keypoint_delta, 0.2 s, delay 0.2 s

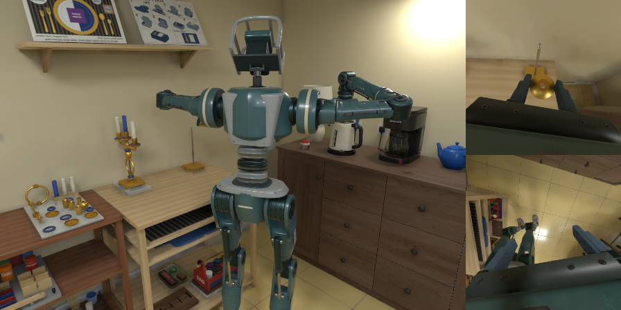R 509 287 1445, 0 100 0, 93 0 -37, 110. L -199 365 1938, -35 71 61, 87 0 49, 47. Base. Camera 696, 0 28 96, 100 2 0

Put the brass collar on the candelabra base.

R500500500 L441502563489498495510499505 B500500500
